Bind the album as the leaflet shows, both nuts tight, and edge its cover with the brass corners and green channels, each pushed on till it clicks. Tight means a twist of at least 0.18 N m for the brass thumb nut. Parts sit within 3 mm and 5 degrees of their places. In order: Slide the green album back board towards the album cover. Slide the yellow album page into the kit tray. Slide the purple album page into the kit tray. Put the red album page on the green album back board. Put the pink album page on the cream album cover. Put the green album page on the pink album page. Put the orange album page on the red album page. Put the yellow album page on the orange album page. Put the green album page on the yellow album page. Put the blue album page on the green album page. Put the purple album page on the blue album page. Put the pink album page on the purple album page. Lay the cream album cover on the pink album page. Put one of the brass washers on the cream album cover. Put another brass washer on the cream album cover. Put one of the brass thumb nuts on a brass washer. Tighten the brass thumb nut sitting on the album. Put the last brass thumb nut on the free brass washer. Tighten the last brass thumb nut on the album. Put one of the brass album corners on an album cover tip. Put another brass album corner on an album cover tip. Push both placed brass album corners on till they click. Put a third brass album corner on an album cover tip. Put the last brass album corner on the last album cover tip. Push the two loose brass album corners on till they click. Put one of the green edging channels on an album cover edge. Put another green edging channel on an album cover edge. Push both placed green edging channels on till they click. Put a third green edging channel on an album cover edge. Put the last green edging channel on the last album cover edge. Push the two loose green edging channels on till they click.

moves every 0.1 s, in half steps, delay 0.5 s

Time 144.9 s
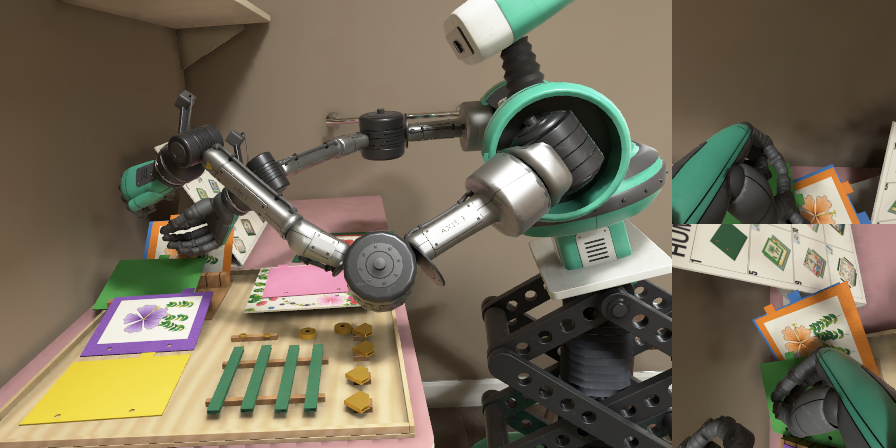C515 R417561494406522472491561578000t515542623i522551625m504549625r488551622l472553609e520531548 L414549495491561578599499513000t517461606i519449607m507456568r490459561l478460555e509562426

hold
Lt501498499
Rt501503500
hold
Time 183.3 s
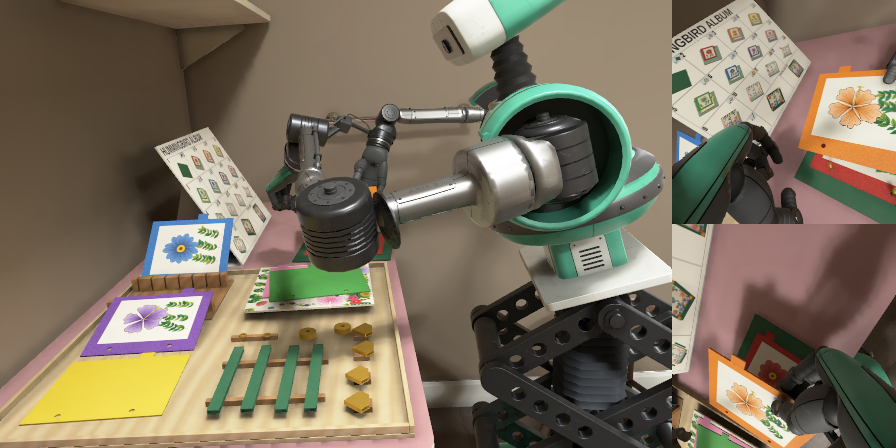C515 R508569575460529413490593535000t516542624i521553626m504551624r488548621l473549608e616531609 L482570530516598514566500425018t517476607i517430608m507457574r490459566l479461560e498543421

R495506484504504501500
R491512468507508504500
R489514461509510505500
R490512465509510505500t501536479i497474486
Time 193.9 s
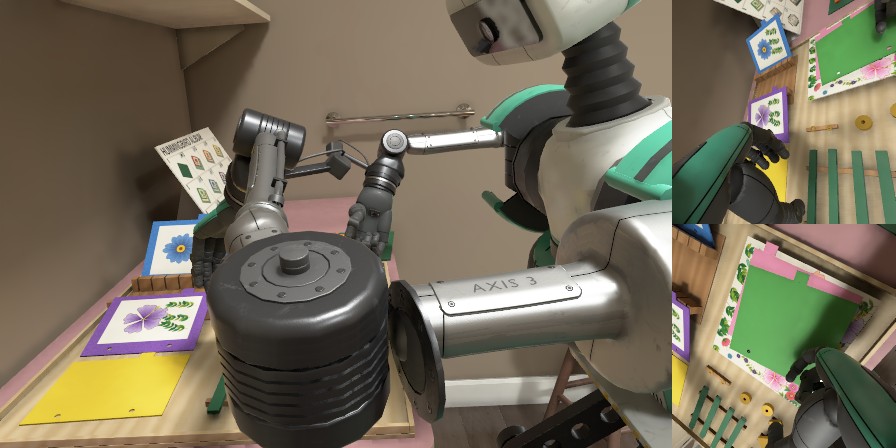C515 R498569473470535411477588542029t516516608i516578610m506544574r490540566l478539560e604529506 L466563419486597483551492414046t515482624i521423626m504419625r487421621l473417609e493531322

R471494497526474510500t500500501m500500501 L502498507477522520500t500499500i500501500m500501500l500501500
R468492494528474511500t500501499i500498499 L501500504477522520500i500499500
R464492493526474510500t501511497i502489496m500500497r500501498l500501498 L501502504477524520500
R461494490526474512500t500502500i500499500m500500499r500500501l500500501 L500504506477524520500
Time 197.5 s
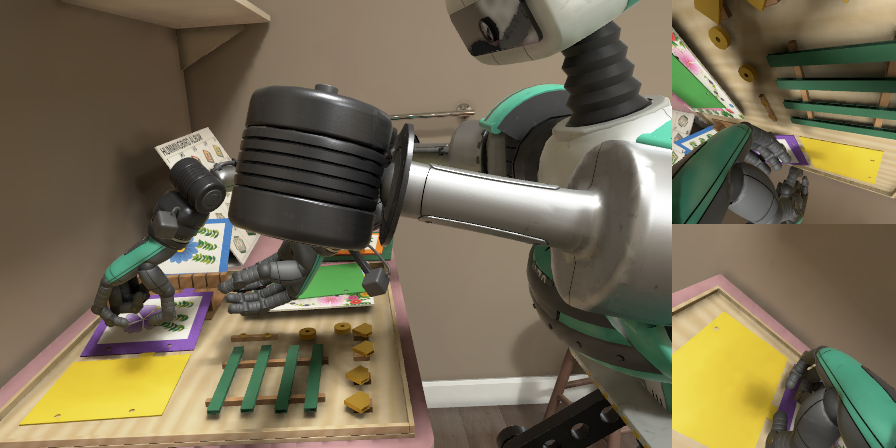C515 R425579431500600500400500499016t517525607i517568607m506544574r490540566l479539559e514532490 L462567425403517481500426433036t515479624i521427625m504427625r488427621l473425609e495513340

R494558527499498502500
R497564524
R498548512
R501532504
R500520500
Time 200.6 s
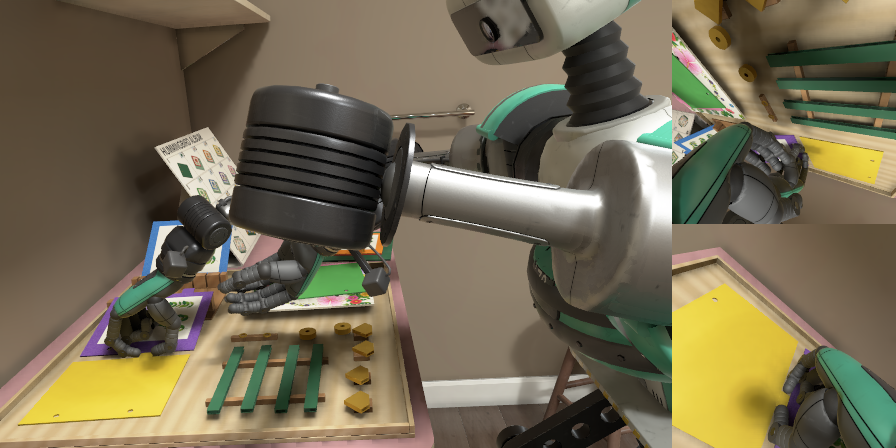C515 R425592435499600502400499499006t518531607i518561608m506544566r490540559l479540554e515538491 L462567425403517481500426433036t515479624i521427625m504427625r488427621l473425609e495513340

R498454485535500501500m500501499r500501499l500501499 L480504498
R500456481535500501500 L480504498499500502500
R501458477537500501500 L482504498
R501458477537500501500 L482502498
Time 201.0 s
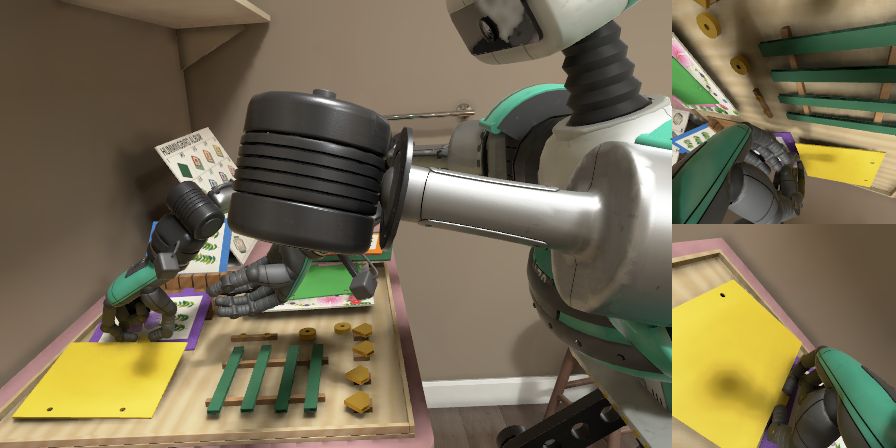C515 R425583434499597524400499499006t519531608i518561608m506544563r490542557l478541552e510532485 L457568424404517480501426433036t515479624i521427625m504427625r488427621l473425609e495514340

R500460475535500501500e476470442 L482504498
R500464475534500500500e480470443 L482504498
R501476484521500500500
Rt501524484r500501500
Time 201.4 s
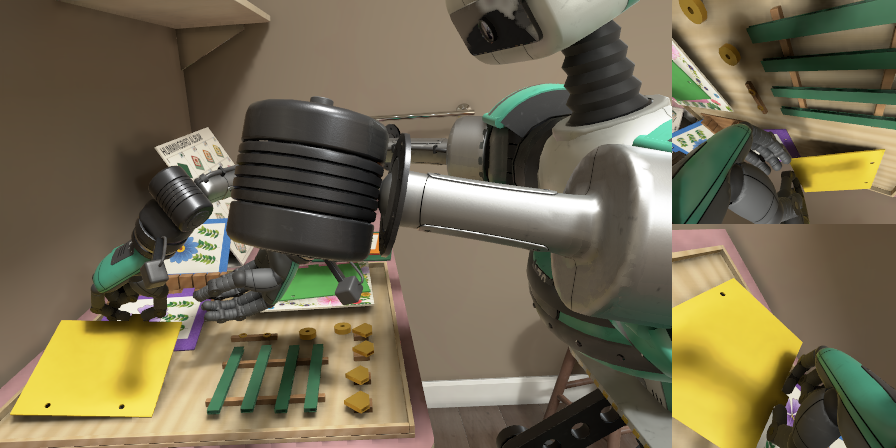C515 R424573432498587549400499499007t519531608i518561608m506545562r490542556l478542551e504526475 L453569424404517480501426433036t515479624i521427625m504427625r488427621l473425609e495515339

L502500501500498500500
hold
L500500500
R501500498
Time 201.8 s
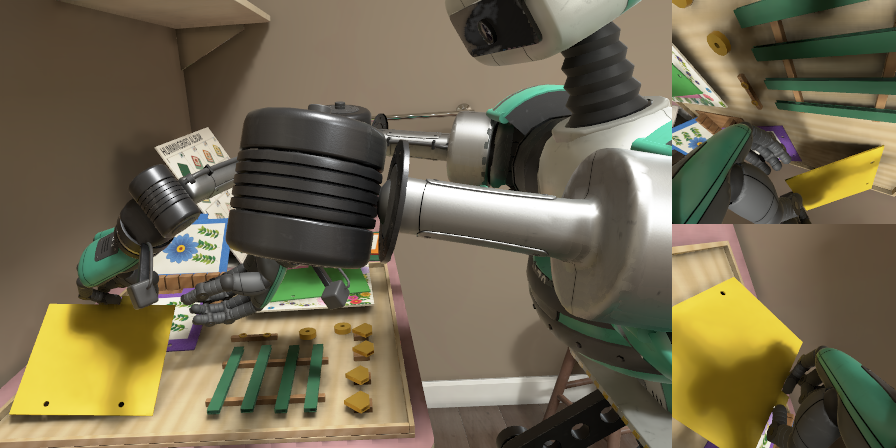C515 R424566428498575566400499498007t519531608i518561608m506545562r490542556l478542551e501522466 L450569424404517480501426433036t515479624i521427625m504427625r488427621l473425609e494516339

hold
hold
R503500499
hold
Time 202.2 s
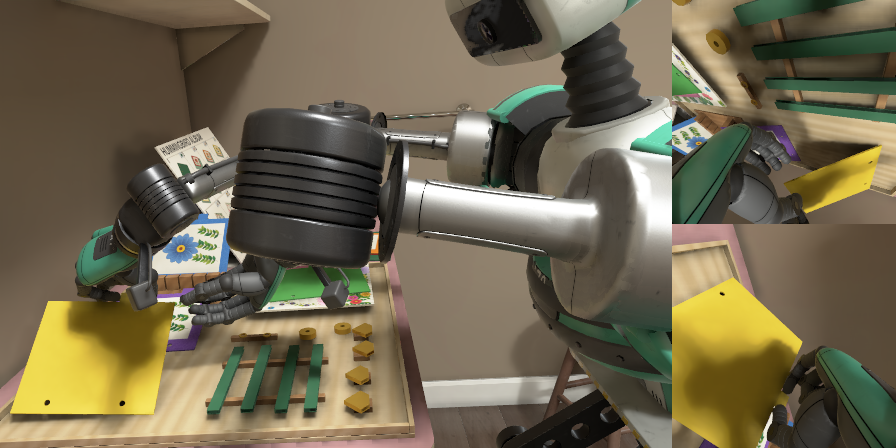C515 R424566428498574567400499499007t519531608i518561608m506545562r490543556l478542551e500521465 L450570424404517479502426433036t515479624i521427625m504427625r488427621l473425609e494516339

hold
hold
R500498500 L478512495495502509500t500496500i500505500m500505500r500505500l500504500e501498509
L457524489489502515500
L447520488492500512500t500496500i500505500m500505500l500504500
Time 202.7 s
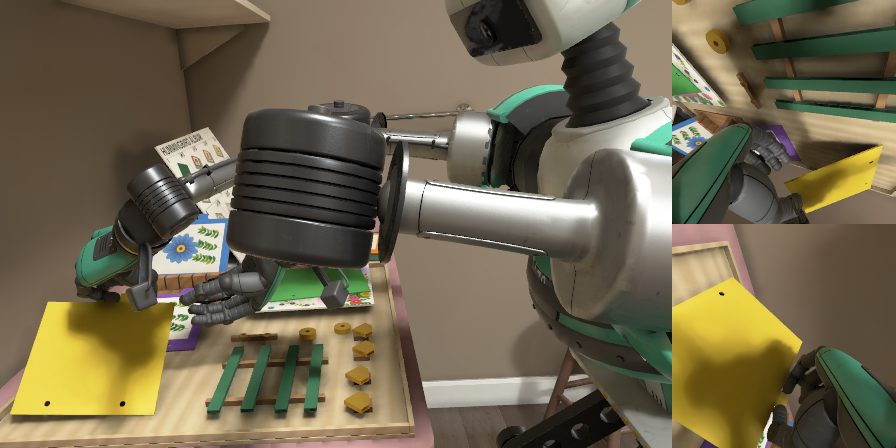C515 R425566427498575567400499499007t519531608i518561608m506545562r490543556l478542551e500521465 L450570424404517479502426433036t515479624i521427625m504427625r488427621l473425609e494516339

L451510489496500505500t500496500i500505500m500505500r500504500l500505500
L469502492i500505500m500505500r500504500l500505500
Lt500497500i500505500m500505500r500504500l500505500
Lt500496500i500505500m500505500r500504500l500505500
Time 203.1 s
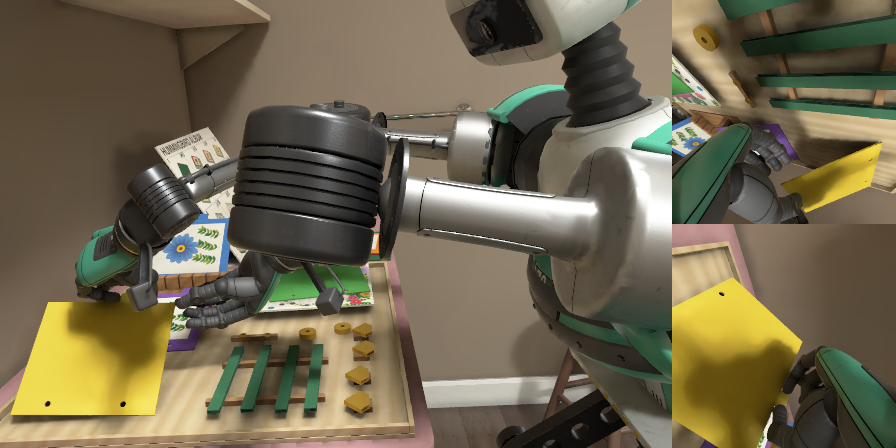C515 R425566427498575567400499499007t519531608i518561608m506545562r490543556l478542551e500521465 L445572423403510479506423436030t515476624i521431625m504431625r488430621l472428609e494516341

Lt500496500i500505500m500505500r500504500l500506500
Lt500496500i500505500m500505500r500504500l500506500
Lt500496500i500506500m500505500r500505500l500506500
Lt500496500i500506500m500505500r500504500l500506500
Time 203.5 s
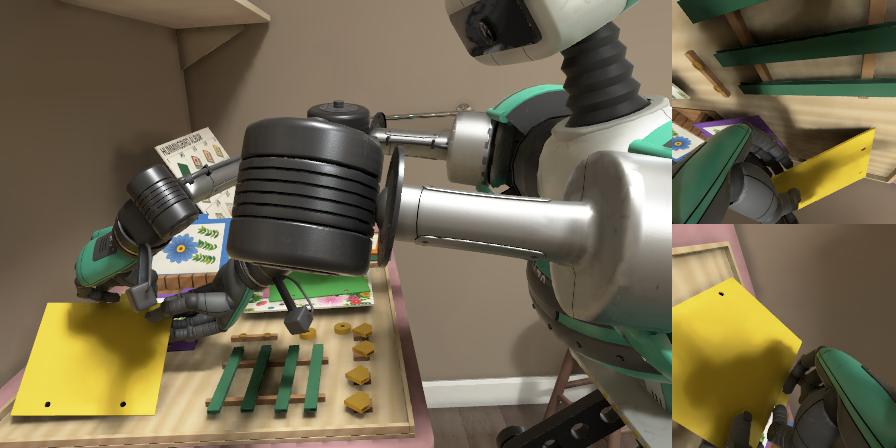C515 R425566427498575567400499499007t519531608i518561608m506545562r490543556l478542551e500521465 L438573421403508478508422437021t515472624i521437625m504437625r488435621l472433609e494518340

Lt500496500i500506500m500505500r500505500l500506500
Rt500524483 Lt500496500i500505500m500505500r500505500l501505500
Lt500496500i500501499m500502499r500505500
Lt500496500i500500499m500500499r500505500
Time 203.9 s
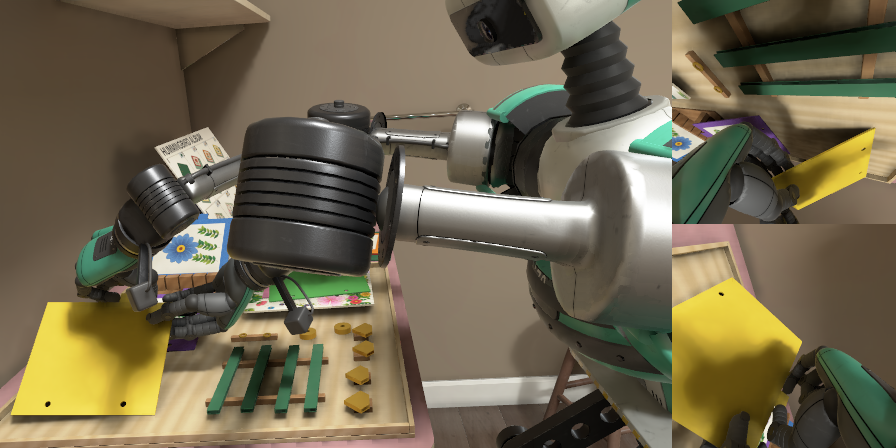C515 R425566427498575567400499499007t519531608i518561608m506545562r490543556l478542551e500521465 L438573421403508479508423437010t515468624i521443626m504443625r488440621l472440610e494518340

Lt500499500i500502499m500502499r500504500l500502500
Lt501484494i499511496m500506498r500506500l500504500
Lt504469485i498518492m501510496
Lt506459475i498523488m501511494r501506497
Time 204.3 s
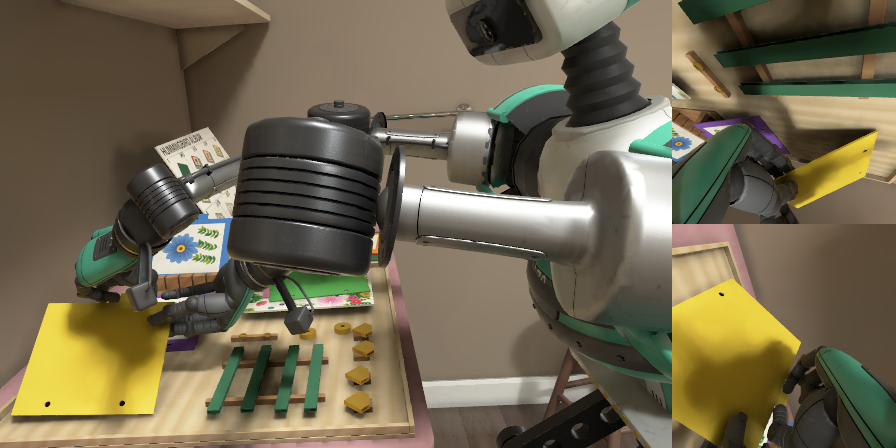C515 R425566427498575567400499499007t518531607i518561609m506545562r490543556l478542551e500521465 L438573421403508479508423437001t515463624i521447626m504447626r487446622l473447610e494518340

Lt506460476r502507496
R500498500t500518489i504481488 Lt506460476m500511494
R501486496t500507497i501493497 Lt506461477i497524487r501506497
R502470494t500499500i500501500
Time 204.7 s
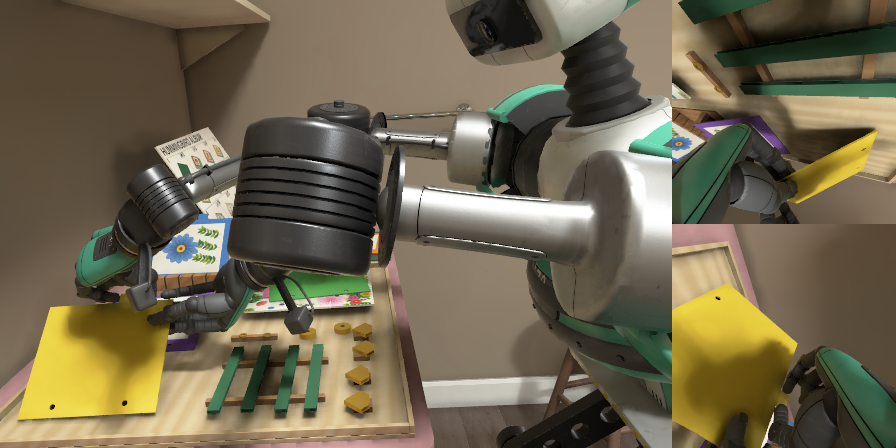C515 R425566427498575567400499499006t518532607i518562609m506545562r490543556l478542551e500521465 L438573421403508479508423437000t515462624i521451625m504450625r487450623l472450610e494518340

R503444499492500500500t500499499i500502500 L501500498
R506422508479500500500t500498499i500503500
R516424528468500501500t499493500i499507500m500499505r500500503l500499501
R525436546464500501500t499492501i499508499m500499506r500498506l501498505
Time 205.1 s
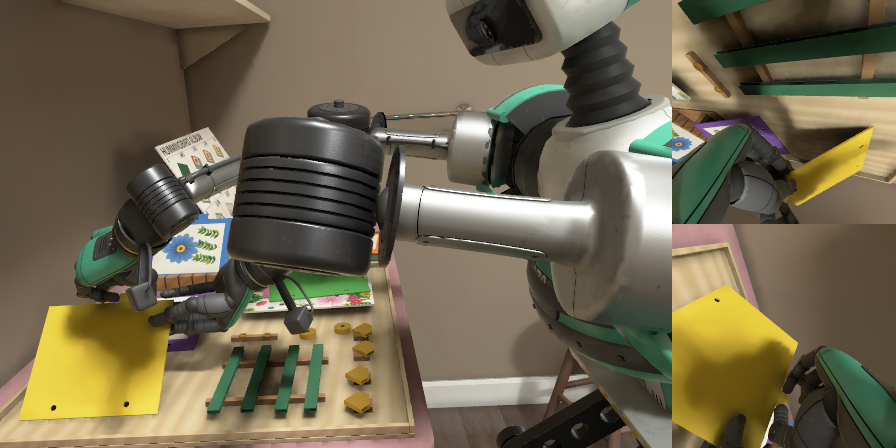C515 R425565427498574567400499499006t518531608i518561609m506545562r490543556l478542551e500521465 L438573421403508479508422437000t515461624i521450625m502451624r488451622l473451610e494517340

R535456561462500501500t499495500m500500506r500499504l500498504e549498591
R543470570460500500500m500500506r500498506l501498506e562504597
R546476573460500500500t500500499m500499505 L501494503
R547478576460500500500m500499504r500498503l501500504 L501486504
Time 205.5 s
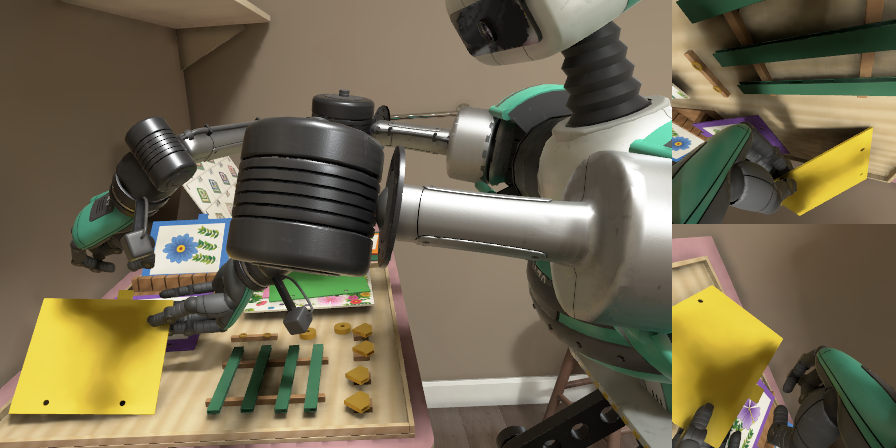C515 R426551429498583556400498499011t518529607i518564609m506545563r490543557l478542551e503517471 L438573421403508479508422437000t515461624i522451625m502451624r487451621l473451610e494517340

R555482578462500501500r500500502l500500502 L501458511
R564484577463500499500i500499500m500500501 L505432512
R578490573467500498500m500500501r500500501 L530422505
R588500566471500499500 L558426495e511452485
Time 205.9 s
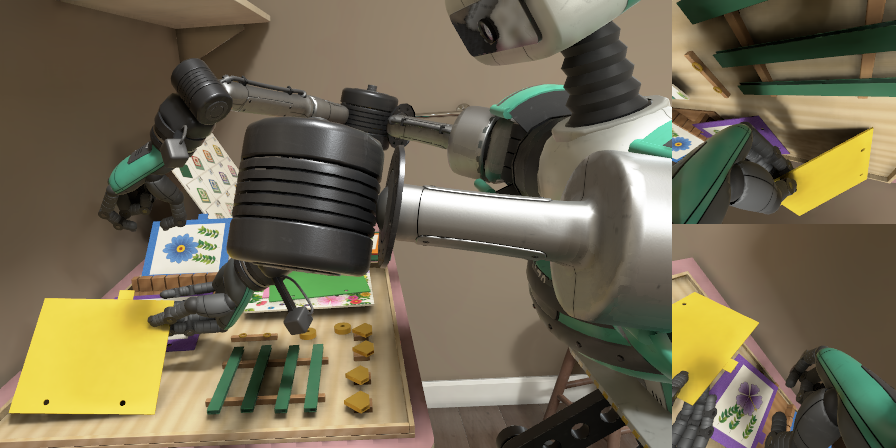C515 R433545440497594534400497499018t517524607i517571608m506544571r490541563l479539557e512517486 L438573421403508479508422438000t515461624i522451625m502451624r487451621l473451610e494517340

R589502557475500499500 L579436489e512454483
R577504547480500498500 L584448487e509460484
R546504527 L554472488500500500500e509476492
L519490493
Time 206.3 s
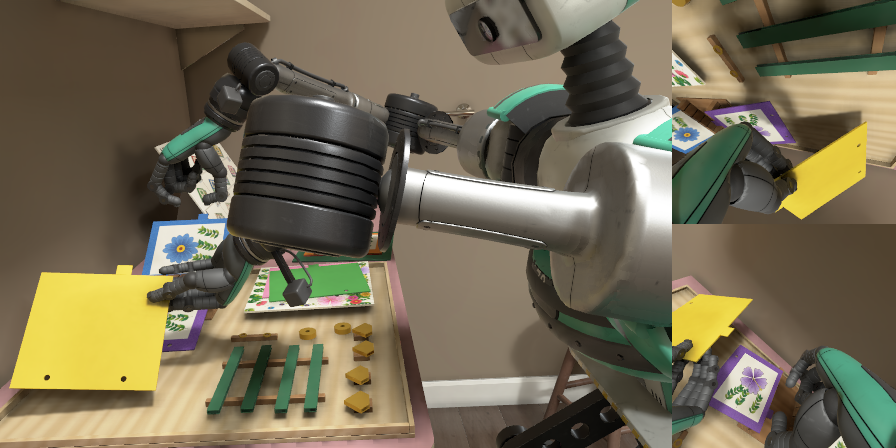C515 R448541457496600505400496500018t517524607i517570608m506544574r490540566l479539560e537523507 L441561423403508479507422437000t516461624i522450626m502451624r487452621l473451610e495512340

R498502499499500497500
Lt504461477i496526486m503511494
Ri500501500
Rt500498504i500504506m500500504r500500501
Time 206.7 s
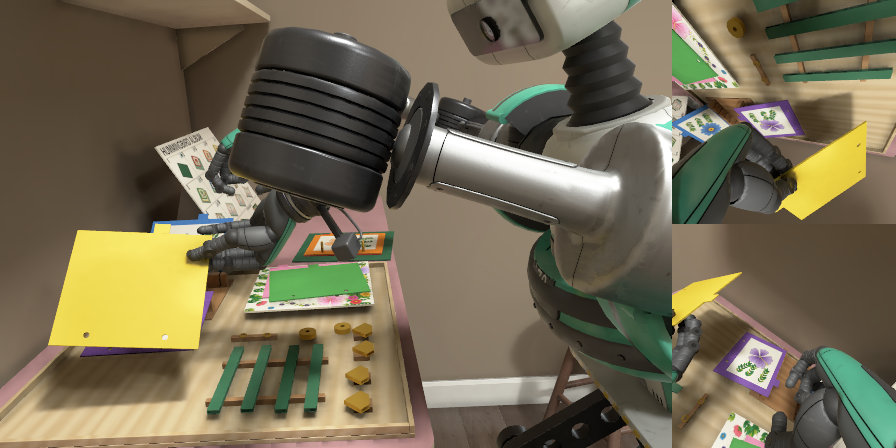C515 R464541466495599491400495500018t517524607i517570608m506543574r490540566l479539560e557526514 L456550421402508480507423437000t516461624i522450626m502451624r487452621l473451610e498504336

Rt500489513i500515515m499505523r500498512l501499504
Rt502476517i501527516m498528544r498512541l501501526
Rt498469512i503529509m497552544r497539553l497524546
Rt499476504i505519502m498552527r496565540l492559539 L500500500
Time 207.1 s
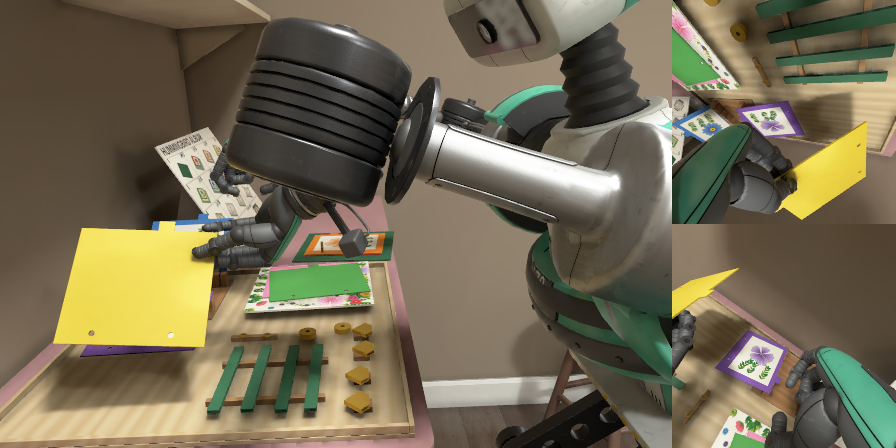C515 R463542466496599490400496500018t517524607i517570608m506544574r490540566l479539560e557526514 L456551421403508479507423437000t516461624i522450626m504451625r487452621l473451610e498504336

Rt497488499i504508499m501533508r499549517l492562517
Rt499495499m501518500r501525501l497539498
Ri500501500r501512498l500516494
Rm500505499l500506497
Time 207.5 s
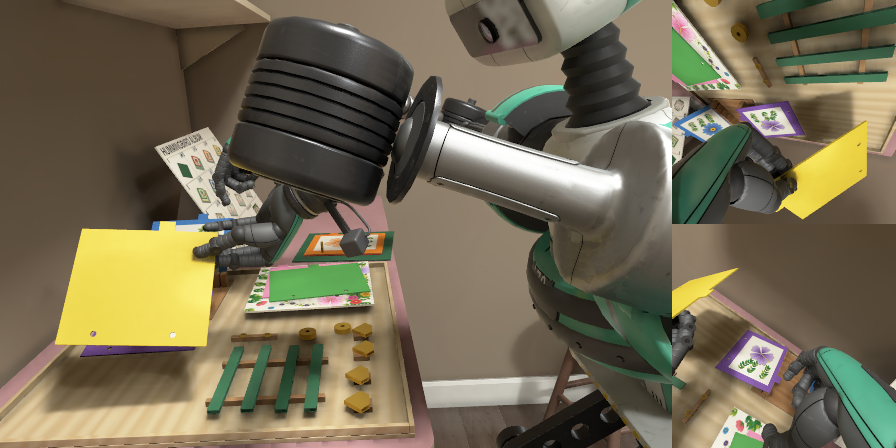C515 R463542466496599490400496500066t518501624i518598625m504568618r488550606l479540587e557526514 L456551421403508479507423437000t516461624i522450626m504451625r487452621l473451610e498504336

hold
B500494495
B499485488
B498474479
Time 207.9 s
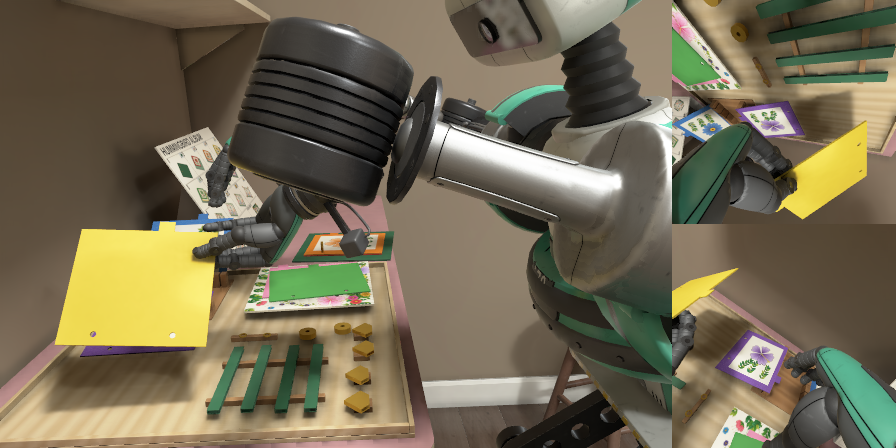C515 R463542466496599490400496500096t515488623i521606624m504605626r488601623l472601604e557526514 L456551421403508479507423437000t516461624i522450626m504451625r487452621l473451610e498504336

B496464471
B495456465
B495452462
B495450459
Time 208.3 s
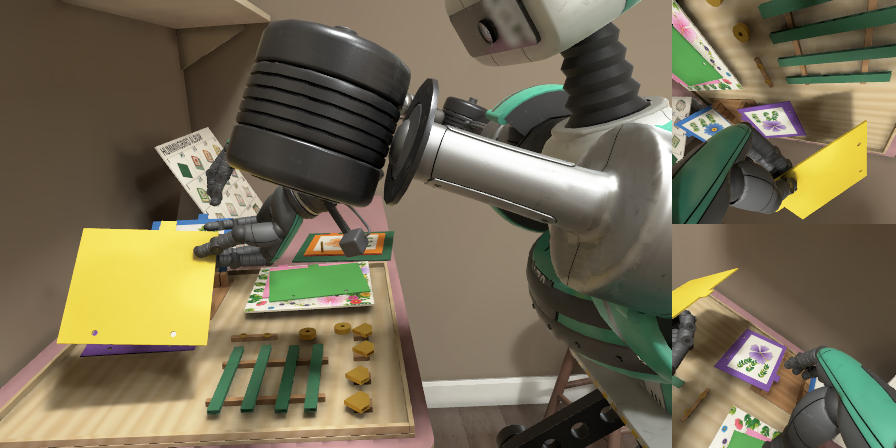C515 R465541470496600491400496502096t515488623i521606624m504606625r488606622l472604602e559526517 L456551424402508481506423436000t516461624i522450626m504451625r487452621l473451610e497504341

B495449459
B495451461
B496456465
B496464471
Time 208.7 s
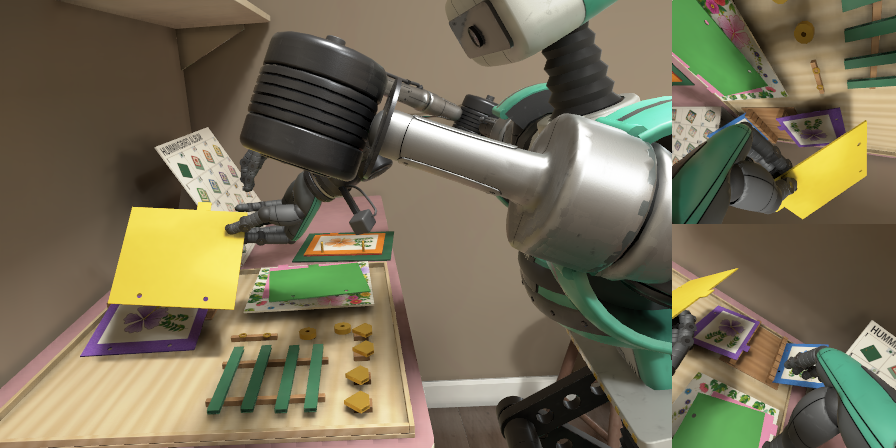C515 R477542501495599491401496512096t515488623i521606624m504606625r488606622l472604602e575526537 L464551456401508490500423437000t516461624i522450626m504451625r487452621l473451610e496504368

B497474479
B499484487
hold
hold
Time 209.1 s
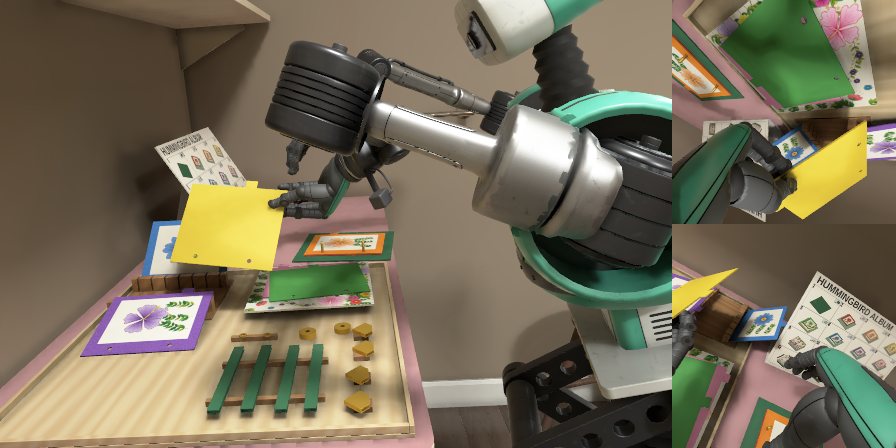C515 R494542534494599491403496523096t515488623i521606624m504606625r488606622l472604602e596526558 L476551491400508502493422437000t516461624i522450626m504451625r487452621l473451610e497504399

hold
hold
hold
hold
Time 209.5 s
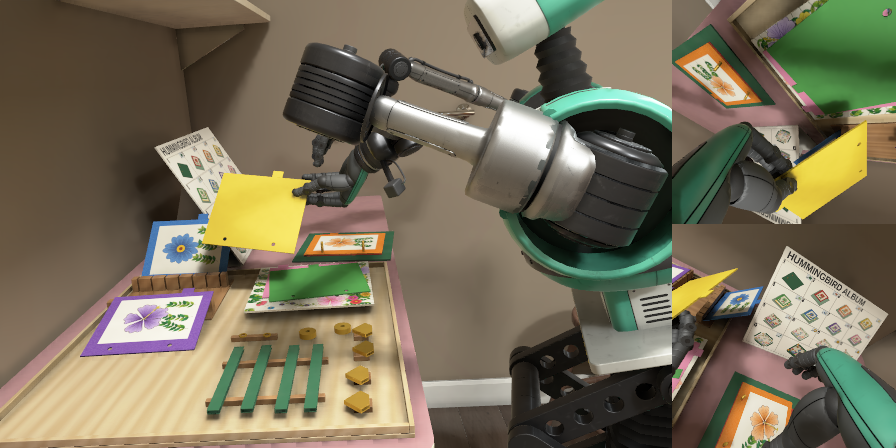C515 R501542546493599491404496527096t515488623i521606624m504606625r488606622l472604602e604526566 L482551504400508506490423438000t516461624i522450626m504451625r487452621l473451610e499504411

hold
hold
hold
hold
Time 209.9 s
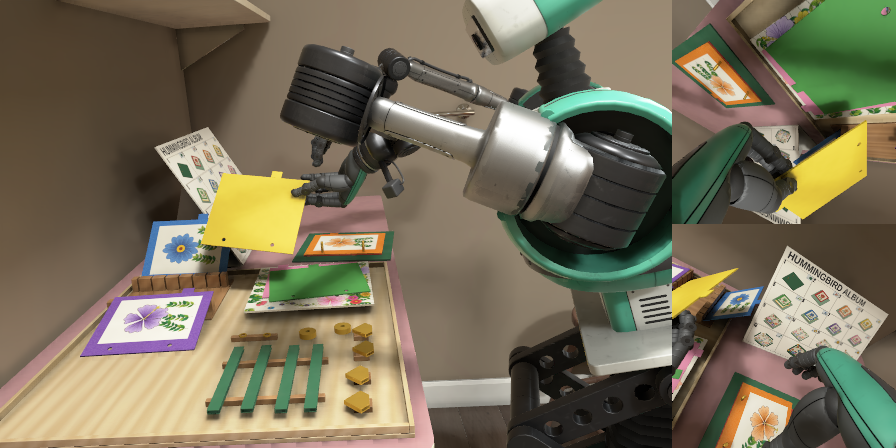C515 R501542545494599492404496527096t515488623i521606624m504606625r488606622l472604602e604526566 L481551503401508506490423437000t516461624i522450626m504451625r487452621l473451610e499504411

R496466492496494499500t500509501i500496501m500495500r500496500l500497502 L511454493505508491500
R493432483492488498500t500515501i500490501m500489500r500490500l501493504 L519408485510516482500
R491414476492484498500t500515501i500486501m500487500r500488500l501491505 L522390476514522477500
R489416476491484495500t500513500i500488500m500488500r500488500l501491504 L524398476514524475500
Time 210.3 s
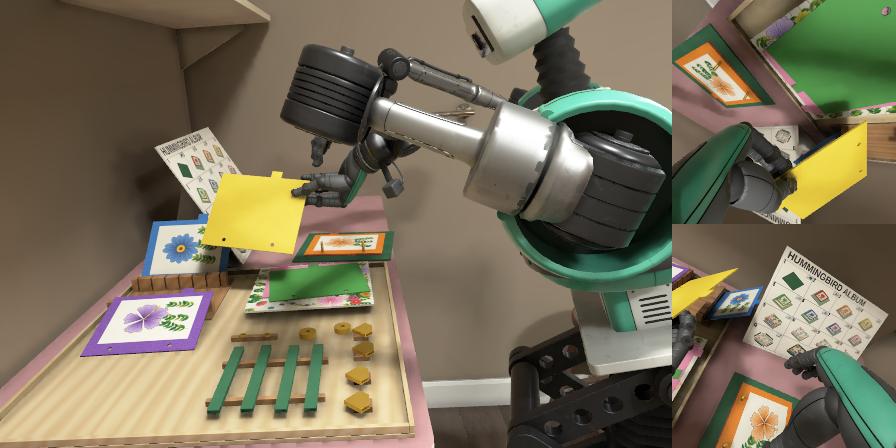C515 R501542545494599492404496527096t515488623i521606624m504606625r488606622l472604602e604526566 L481551503401508506490423437000t516461624i522450626m504451625r487452621l473451610e499504410

R486420477489482494500t500513500i500489500m500488500r500488500l500490504 L524410478516524476500e497490430
R485424474489480494500t499514500i500489500m500488500r500488500l500488502 L523426480516522476500
R486432471487478494500t500508500i500488500m500488500r500488500l500488501 L524444478514522475500
R485442468485478493500t500505500i500489500m500489500r500488500l500490499 L524460478515524473500
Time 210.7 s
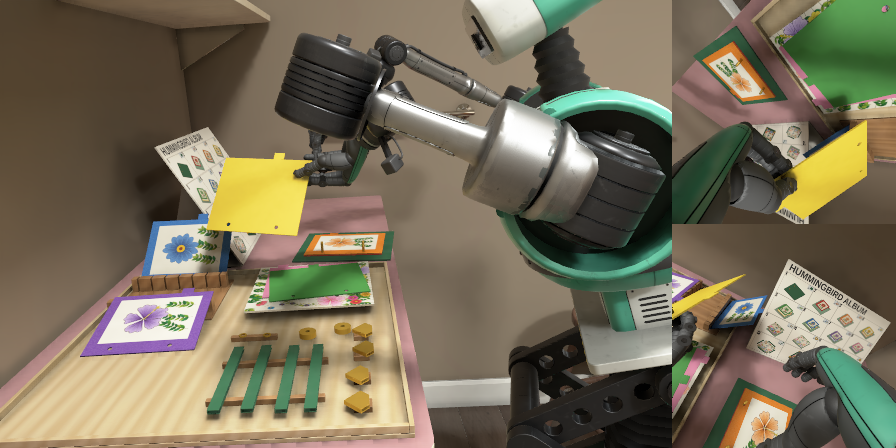C515 R500530542496599487402498520079t515501624i521595626m504596625r488597622l472598606e598524566 L484536501403518517475428435000t516461624i522450626m504451625r487452621l473451610e498500400

R483460467485476495500t500502500i500495500m500495500r500495500l500498499 L522476477515524473500t503461477
R482478465485476495500t500502500i500496500m500496500r500496500l500497500e463486491 L522488477514524475500
R484496465485476493500t500503500 L521500479514524475500
R484504465485476493500t500506499i500495499m500498500 L521508479514524475500
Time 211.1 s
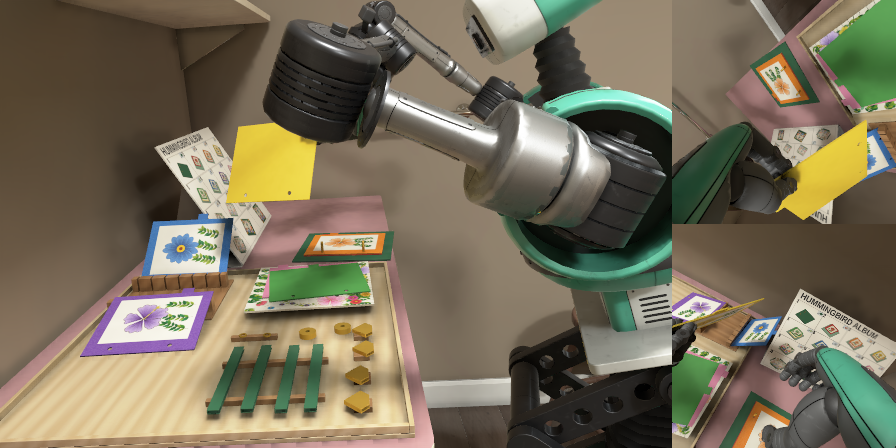C515 R498516537501598480400503508053t515515624i521583626m504583625r488584622l473584610e588520565 L489522497411531533455440434000t516461624i522449626m504451625r487452621l473451610e497499389

R484512465485476493500t500501500i500499500 L521512479515524473500
R484516465485476493500i500501500 L521512479515522473500
R484514465485476495500 L521512479515524473500
R484512465485476495500 L521510479514524475500
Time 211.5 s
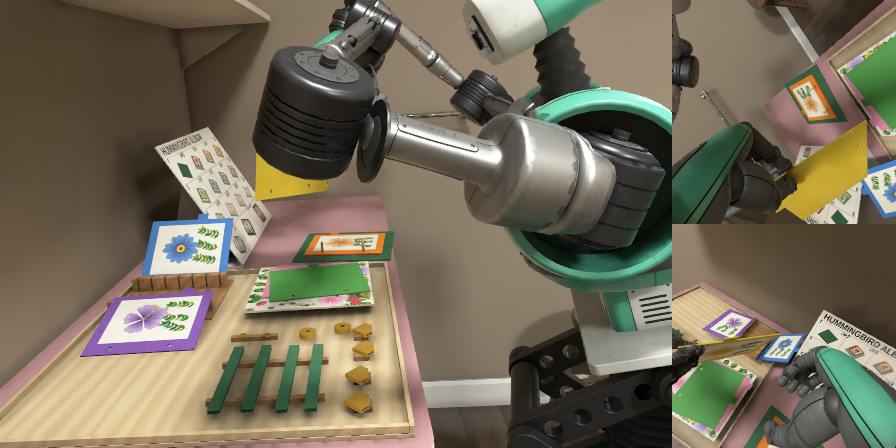C515 R494509528512594469401508487041t515518624i521574626m504575625r488575622l473577609e576516562 L495518493428544553431460439000t516461624i522449626m504451625r487452621l473451610e494508376

R484504465485476493500 L521504479514524475500
R485498468485478493500 L521498481512522476500e504542480
R490496480490486497500 L512496489507514483500e503522490
hold
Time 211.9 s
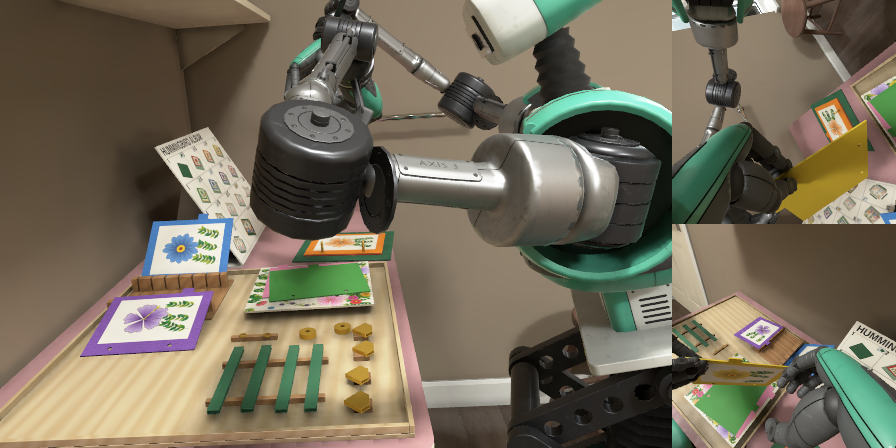C515 R491511520522590462406510468038t515520624i521573625m504574625r488575622l473576609e568517559 L500521489447549569416481449000t516460624i522449626m504451625r487452621l473451610e493520367

R502500501
R502500501
R501504496t500503500i500497500m500498500r500497500l500499500
R509530484500498500500t500505500i500495500m500495500r500495500l500496500
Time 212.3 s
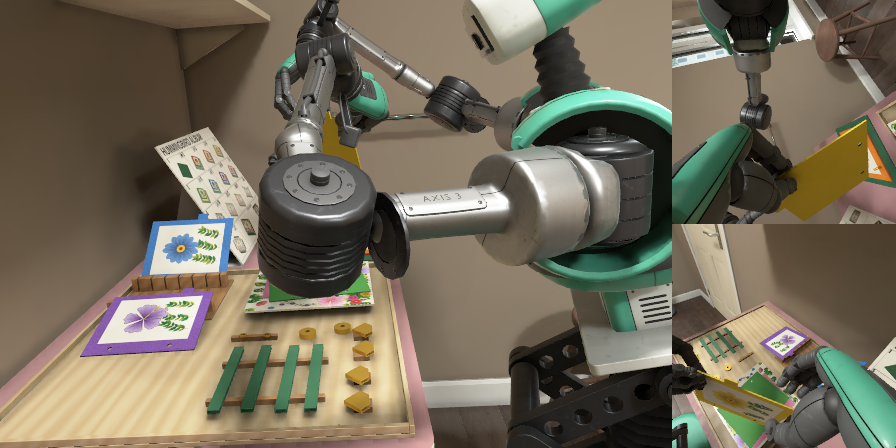C515 R488512514532585458412510453039t515520624i521574625m504574625r488575622l473576609e561518556 L504521486466550580408499461000t516460624i522449626m504451625r487452621l473451610e494529363

R519554472499496502500i500495500r500495500
R522558471t500504500i500495500m500495500r500495500l500496500e531528520
R520548477t500504500i500495500m500495500r500495500l500496500e531520516
R513528485t500504500i500495500m500495500r500495500l500495500e516510509
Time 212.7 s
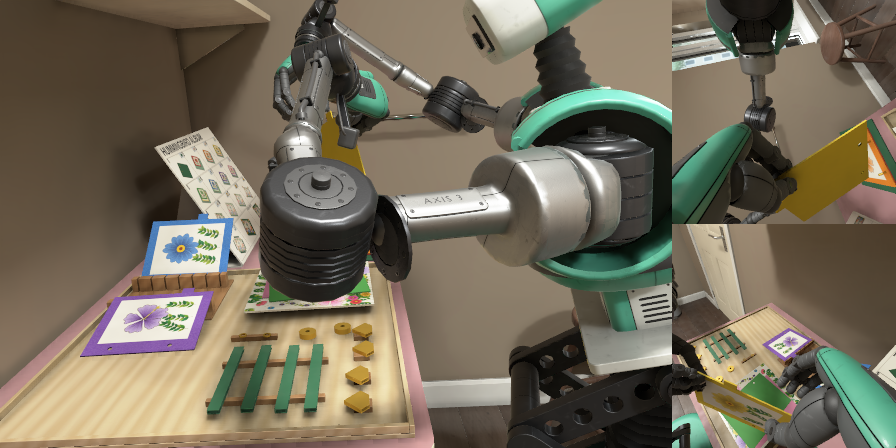C515 R488512514532585458412510453038t515520624i521573625m504573625r488574622l473576609e561518556 L505521486467550580408500462000t516460624i522449626m504451625r487452621l473451610e494529363

Rt500504500i500495500m500495500r500495500l500495500
Rt500504500i500495500m500495500r500495500l500495500
Rt500504500i500495500m500495500r500495500l500495500
Rt500504500i500495500m500495500r500495500l500494500
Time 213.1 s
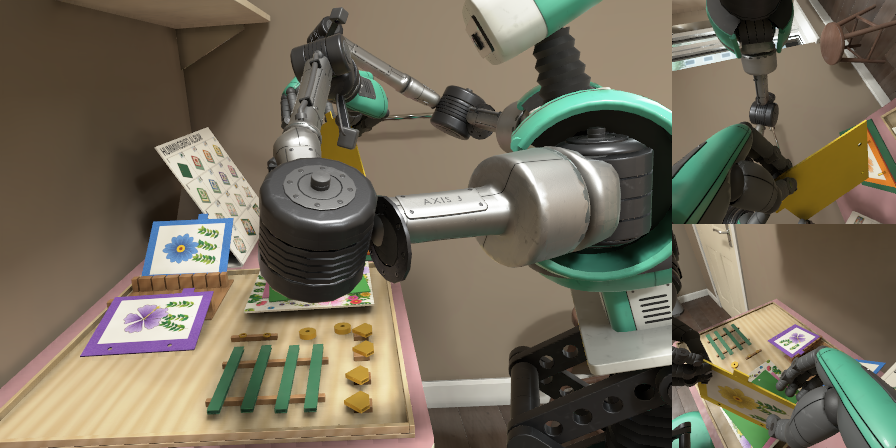C515 R491522509532585459413509451028t515525624i521568625m504568625r488568622l473572609e565523559 L505521486467550580408500462000t516460624i522449626m504451625r487452621l473451610e494529363

Rt500504500i500495500m500495500r500495500l500494500
R500500500t500504500i500494500m500495500r500495500l500494500
Rt500505500i500494500m500495500r500495500l500494500
Rt499505500i500494500m500495500r500495500l500494500
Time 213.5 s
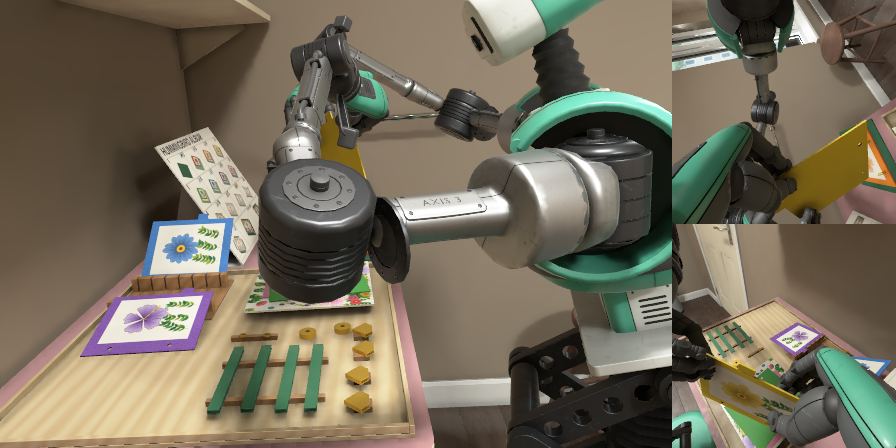C515 R492524508532585458413509451017t515530624i521561625m504562625r488562622l473565610e568524560 L505521486467550580408500462000t516460624i522449626m504451625r487452621l473451610e494529363

Rt499505500i500499499m500496500r500496500
Rt500505500i500500499
Rt501507498i500493498m500498499r500496500l500497500
Rt503523490i499484494m500494496r500495500l500496500
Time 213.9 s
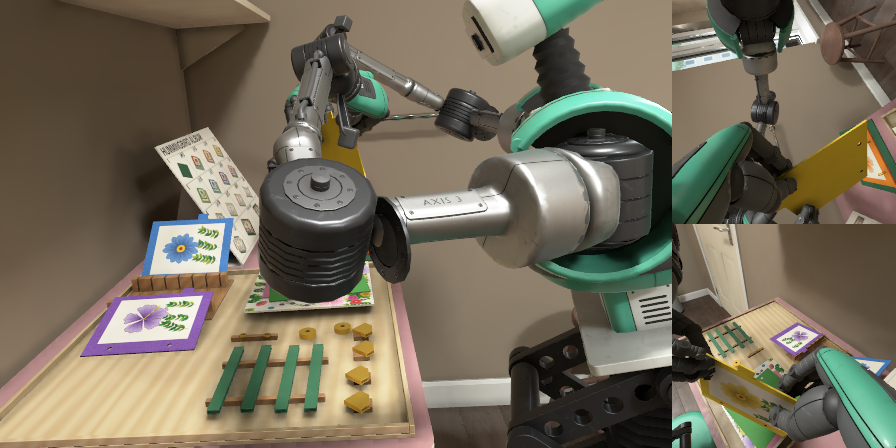C515 R492525508532585458413509452004t516535624i521555626m504555625r488555622l472557610e568524560 L505521486467550580408500462000t516460624i522449626m504451625r487452621l473451610e494529364

Rt505536479i498476489m501489493r501494497
Rt506540475i497476487m501489493r501492496
Rt505540476i496476487m500489494
Rr501494497l501498499
